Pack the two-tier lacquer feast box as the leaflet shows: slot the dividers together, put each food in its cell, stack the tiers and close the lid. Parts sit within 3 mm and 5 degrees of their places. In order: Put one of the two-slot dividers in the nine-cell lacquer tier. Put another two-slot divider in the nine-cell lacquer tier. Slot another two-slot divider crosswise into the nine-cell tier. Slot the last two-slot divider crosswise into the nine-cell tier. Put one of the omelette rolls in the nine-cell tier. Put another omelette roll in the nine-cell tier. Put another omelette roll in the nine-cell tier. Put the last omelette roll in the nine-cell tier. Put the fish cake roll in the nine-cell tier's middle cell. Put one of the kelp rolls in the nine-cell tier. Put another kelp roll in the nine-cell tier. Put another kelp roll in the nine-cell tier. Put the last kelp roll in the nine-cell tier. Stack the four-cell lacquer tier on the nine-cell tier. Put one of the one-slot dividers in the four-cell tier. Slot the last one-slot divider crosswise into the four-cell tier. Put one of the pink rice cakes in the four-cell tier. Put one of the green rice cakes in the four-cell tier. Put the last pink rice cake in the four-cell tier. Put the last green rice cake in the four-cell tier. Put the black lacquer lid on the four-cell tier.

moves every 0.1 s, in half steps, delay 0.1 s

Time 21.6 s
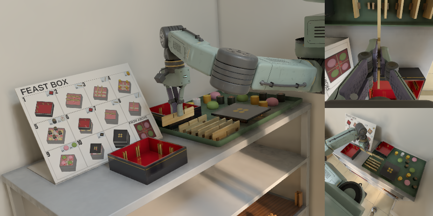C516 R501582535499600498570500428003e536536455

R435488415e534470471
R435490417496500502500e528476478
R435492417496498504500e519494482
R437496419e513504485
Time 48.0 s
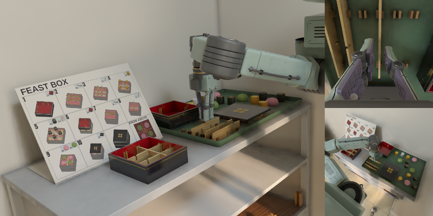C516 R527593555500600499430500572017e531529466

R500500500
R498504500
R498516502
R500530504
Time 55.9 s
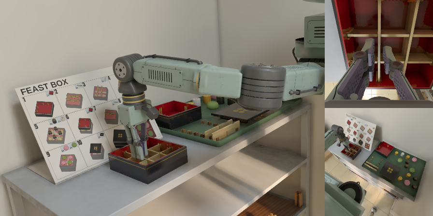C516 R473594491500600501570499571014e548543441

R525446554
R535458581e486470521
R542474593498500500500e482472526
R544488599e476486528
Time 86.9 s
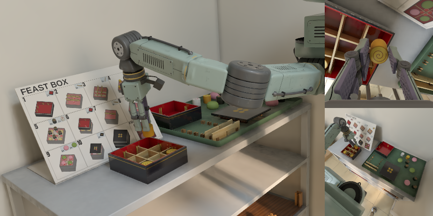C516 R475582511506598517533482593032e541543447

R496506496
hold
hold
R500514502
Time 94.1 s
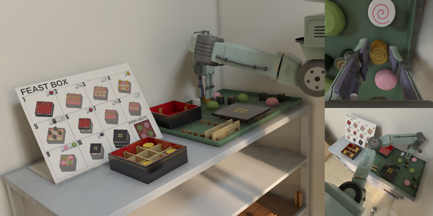C516 R537597647500600501434499575032e533536556

R502476502e506484503
Re502496502
hold
hold
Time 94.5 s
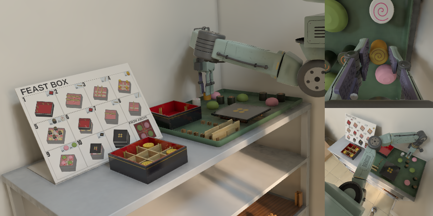C516 R537594647500600501434499575032e534533557

R498478496500498500500
R493456489500496502500
R483440469502494502500
R476442448502494502500
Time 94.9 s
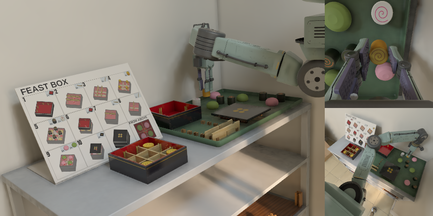C516 R536588646499600501433499574032e534531555

R462448425502492502500e472462424
R454462409500490502500e470464408
R452478402500490502500e464488401
R450488400502490502500e462510399
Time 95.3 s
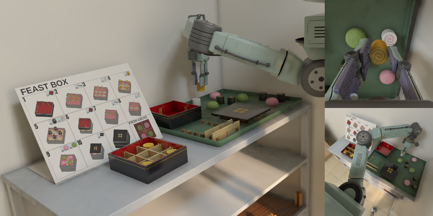C516 R529578630497600502428496570032e529524541

R450496400502490500500e470510398
R449498398500490500500
R449500396500490502500
R450500400500492502500e496496400
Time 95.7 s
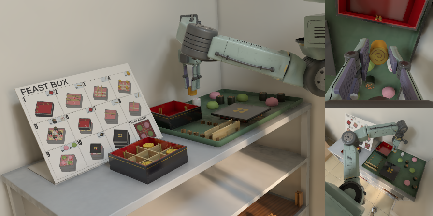C516 R518577608496600504424494564032e523524519

R450502400500492502500
R449500398500490502500
R449500398500490502500
R450500400500490500500e517502410
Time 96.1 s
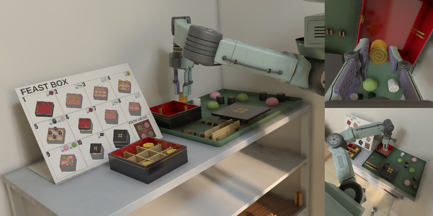C516 R508577587493600505420492559032e523525497

R450500400500490502500e521502412
R449500398500490502500e525504414
R449500398500490502500e527508417
R450500400500490502500e530510423
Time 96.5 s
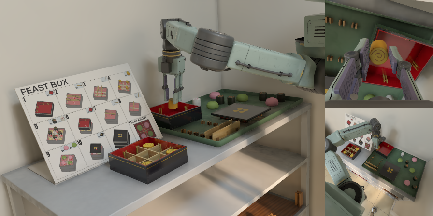C516 R497577566492600505416490553032e527526478

R452500400500492502500e532510429
R451500398500492502500e534512431
R449500398500490504500e533512439
R447500398500490504500e533512443
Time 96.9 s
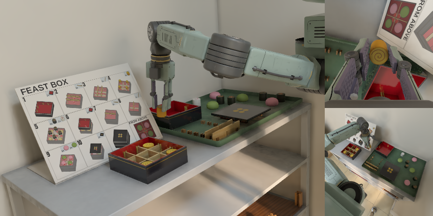C516 R487577544490599506413488548032e533528463

R450500402500490502500e532510451
R450500400500490502500e532508455
R452500400500490504500
R449500396500490504500
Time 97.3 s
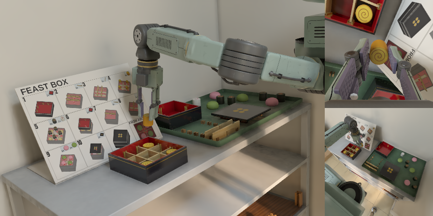C516 R477578523487599506410486541032e540531452

R450502400500490502500e525514468
R452508402500490502500e522510474
R457512411500492504500e516514479
R464516427500494504500e513514483
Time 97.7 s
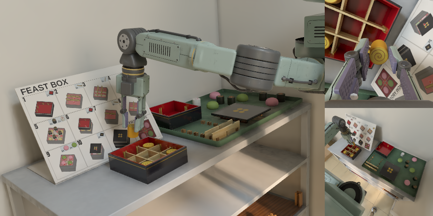C516 R466579502485599506408484535032e545534445

R473520446500494502500
R483522467
R493516485
hold
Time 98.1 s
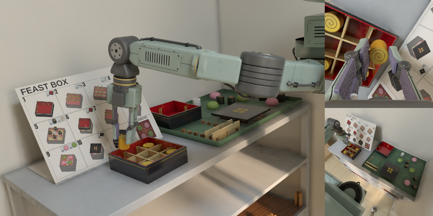C516 R461583492484599506407483532032e547537442

hold
R500500500
hold
hold
R500514502500498502500
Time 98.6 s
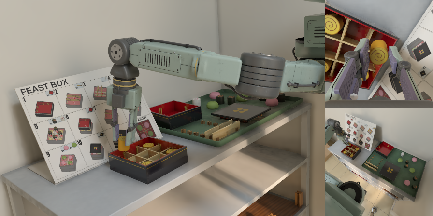C516 R461583492484599505407483532032e547537442

R498530502
R494544502
R492544503
R494538502e496514500
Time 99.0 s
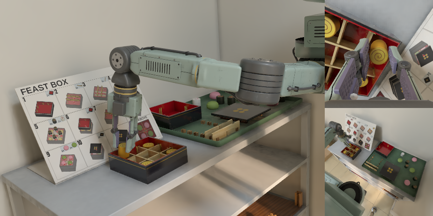C516 R461590493483598505407482531032e547540442

R496528502500500500503
hold
R500504500
hold
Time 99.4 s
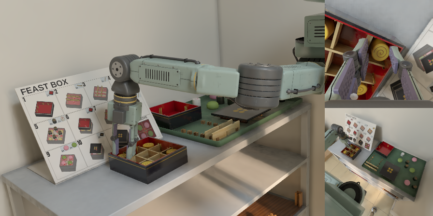C516 R460594493483598505407482531035e546543442

hold
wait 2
R500482500
R502462504500500500511
R518452525500504500500
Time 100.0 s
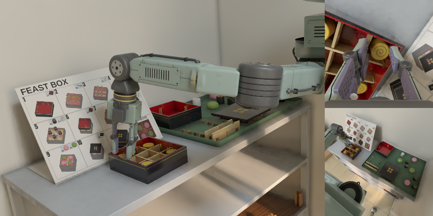C516 R460592493483598505407482531035e546543442

R538458547500506498500e500474506
R558472571498510496500e502472506
R569484585498510496500e499478508
R574494592500510496500e493486511
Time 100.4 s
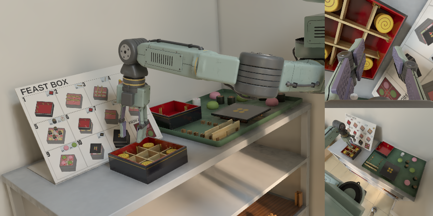C516 R469585504485599505408484536046e547537443

R572498592500510496500e487490515
R568500593500512496500e482488522
R568500599500512496500e473490532
R564500599500512496500e469486539
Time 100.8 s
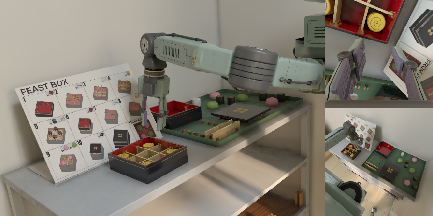C516 R484584524487599506411486543046e544534446

R562500599500510496500e464488547
R559500602500510496500e460486555
R557500606500512496500e457486566
R553500606500512498500e456488576
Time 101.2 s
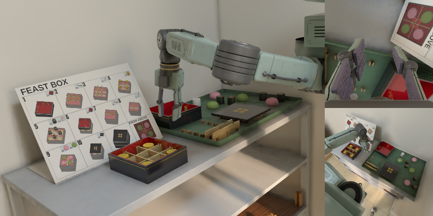C516 R496584545490599506414488550046e537531456

R551500608500510498500e457490582
R547500607500510496500e459492588
R545500611500512496500e462492595
R541500611498512498500e466494601
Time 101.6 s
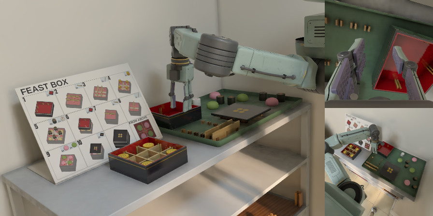C516 R507584567492600505418491556046e528529472

R539500611498510498500e473492605
R537500609500510498500e479498606
R535500609500510498500e485500608
R531502612500512498500e493500609
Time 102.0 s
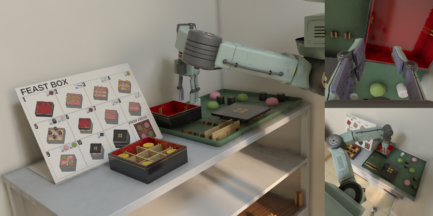C516 R515584590494600504423493563046e522527495

R529500614500512498500
R530500616500512498500
R525502612500510498500
R525508610500510498500e521510613
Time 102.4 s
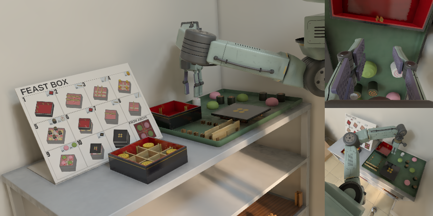C516 R521584614497600503428496569046e521528519

R523512606500510500500
R520522591500510500500
R513532565500508500500
R505536534
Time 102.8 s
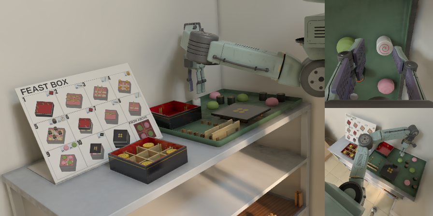C516 R526588635498600501433498574046e526532542

R501528510
R498516500
R498506498
hold
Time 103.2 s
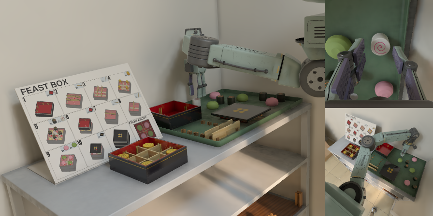C516 R526593637498600502433497575046e527535546

hold
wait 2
R492510499
R488520497500500498500
R488526497
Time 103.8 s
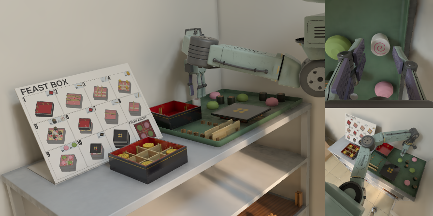C516 R526593637498600502434497575046e527536546

R496522498
R500512500
R500504500
hold
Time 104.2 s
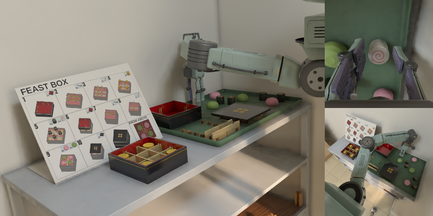C516 R524597637499600502434498575046e526538545

R500500500500500500486
hold
hold
hold
hold
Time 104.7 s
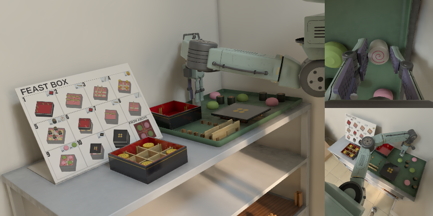C516 R524597637499600502434498575035e526539545

hold
hold
hold
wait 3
R500486500e504484502
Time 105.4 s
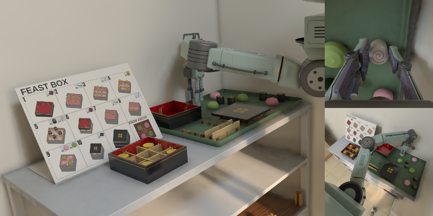C516 R524597637499600502434498575033e526539545

R500474500
R500476500
hold
hold
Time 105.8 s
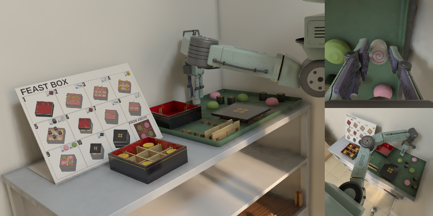C516 R524594637499600502434497575033e527536545

hold
R500476496
R495454488
R487438467
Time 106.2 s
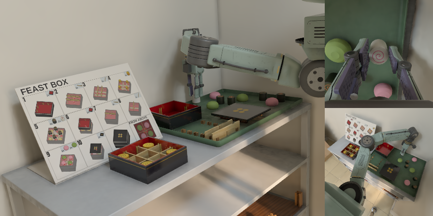C516 R524591636499600502434498575033e527535545

R481442443498500500500
R473452422e482470427
R468462404498498500500e480472409
R465478396e480484401
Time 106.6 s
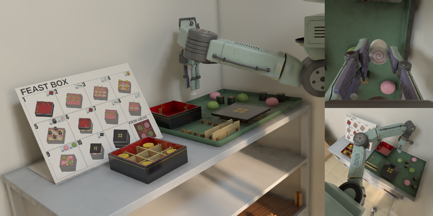C516 R519580623498600502433497575033e525529535

R463488393500498498500e483490395
R461496391e489494393
R463498389498498498500e495498396
R463500389e500502400
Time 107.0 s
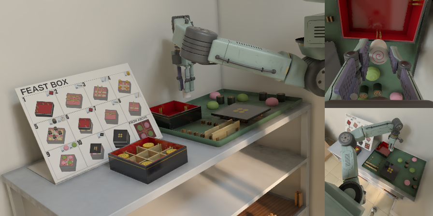C516 R512577601498600502432497574033e521526513

R463500393e504506403
R463502393e510506403
R463502393498498498500e516506406
R463500391e522504408
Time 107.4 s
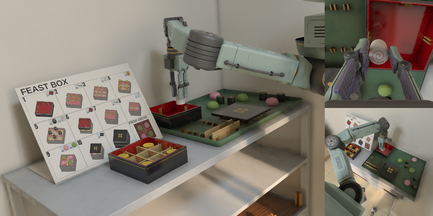C516 R504577578498600501432498573033e522527492

R463500391e525508414
R463500391e529510415
R463500393e530510423
R461500391498498500500e534510425
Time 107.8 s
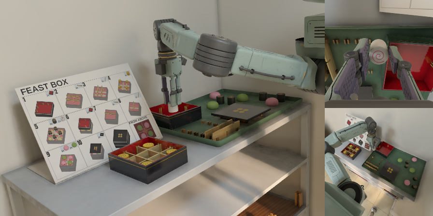C516 R497577556499600501431499573033e528529473

R463500393e535510433
R463500393498498498500e537512437
R463500391e537512441
R463500393500498500500e536512447
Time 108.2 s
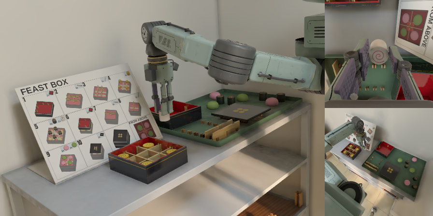C516 R489577533500600500431499572033e535531458

R463500393e536510451
R463504391498498500500e535510457
R465506396e529510465
R468512406498498500500e526512470
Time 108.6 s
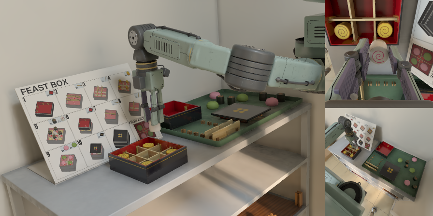C516 R481578510500600500430500571033e543534448

R473516422e520512476
R479522442
R487522465
R495514484
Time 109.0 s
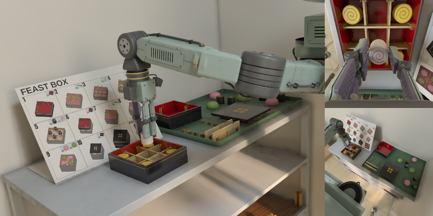C516 R476582495500600500429500571033e547537442

hold
R500500500
hold
R500502500
R498516500500498498500
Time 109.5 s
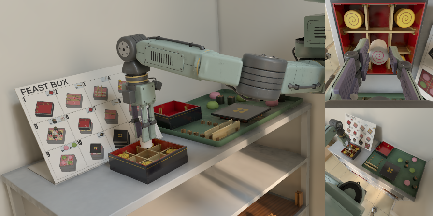C516 R476583494500600500429500571033e548538442

R498534500
R498548502
R500548502e501522494
R502542500e503516494
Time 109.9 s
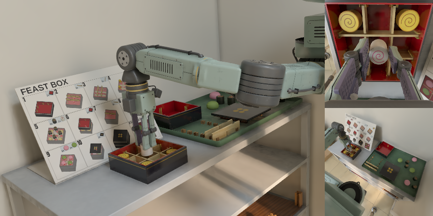C516 R476590494501600500429501570033e547542441

R500532498500500500503
R500518500
hold
hold
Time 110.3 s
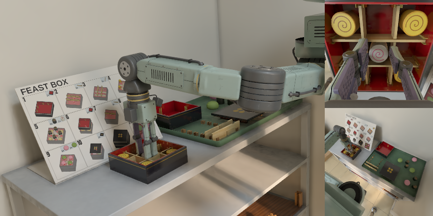C516 R476596494501600500429501570036e547544441

hold
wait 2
R500482500
R504462504500502500510
R520454522500508502500
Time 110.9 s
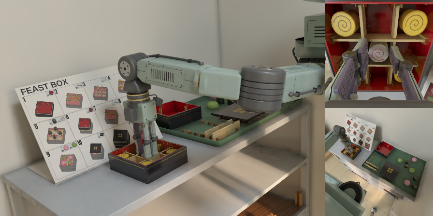C516 R476595494501600500429501570036e547544441

R540460545500516502500e504476502
R556472566500522500500e500482504
R569482579502526500500e497488506
R571492582502526500500e493494509
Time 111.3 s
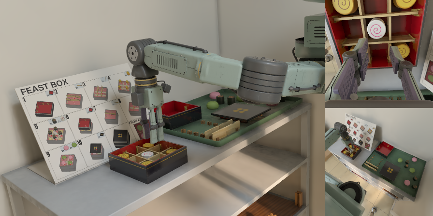C516 R483586503499600500436500577036e548540441

R573494584502526500500e487494513
R573496586502526498500e480496520
R573498584502526498500e476496524
R573500584502528500500e472496530
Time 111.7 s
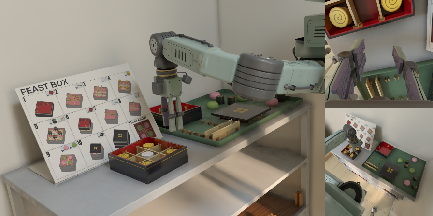C516 R498585520499600500452499588046e546538444

R573500584502526500500e469494537
R575500586502526498500e464492545
R573500586502526498500e460492551
R573500586502528500500e459492558
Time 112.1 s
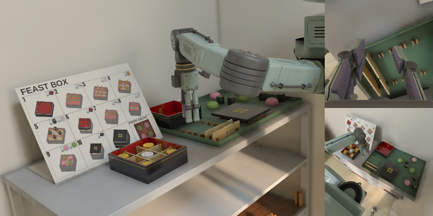C516 R513585537499600501469499595046e539537451

R573500584502528500500e459490564
R573498584502526500500e460488572
R573498586502526498500e460486580
R573500584502526498500
